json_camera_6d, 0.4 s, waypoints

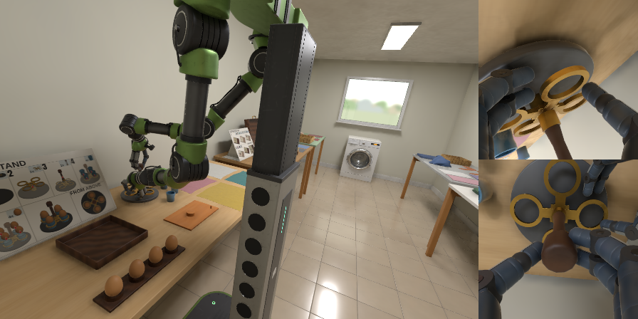R -513 36 1173, -11 96 26, -25 23 -94, 22, tips 0 -20 144, 12 18 146, -12 18 146. L -533 164 1132, -50 56 66, -83 -54 -16, 45, tips 0 32 146, 12 -31 146, -12 -30 147. Base. Camera 1381, 11 -96 -26
{"right": {"position": [-0.513, 0.036, 1.173], "rotation": [0.962, 0.171, -0.212, -0.248, 0.230, -0.941], "gripper": 0.022, "thumb": [0.000, -0.020, 0.144], "index": [0.012, 0.018, 0.146], "middle": [-0.012, 0.018, 0.146]}, "left": {"position": [-0.533, 0.164, 1.132], "rotation": [-0.266, 0.628, -0.731, -0.827, -0.538, -0.162], "gripper": 0.045, "thumb": [0.000, 0.032, 0.146], "index": [0.012, -0.031, 0.146], "middle": [-0.012, -0.030, 0.147]}, "base": [0.000, 0.000, 0.000]}

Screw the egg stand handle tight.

{"right": {"position": [-0.515, 0.035, 1.172], "rotation": [0.829, 0.229, -0.510, -0.549, 0.160, -0.821], "gripper": 0.007, "thumb": [0.000, 0.003, 0.135], "index": [0.012, 0.002, 0.139], "middle": [-0.012, 0.000, 0.139]}, "left": {"position": [-0.532, 0.171, 1.132], "rotation": [-0.266, 0.626, -0.733, -0.827, -0.539, -0.160], "gripper": 0.057, "thumb": [0.000, 0.032, 0.146], "index": [0.012, -0.053, 0.148], "middle": [-0.012, -0.030, 0.147]}, "base": [0.000, 0.000, 0.000]}
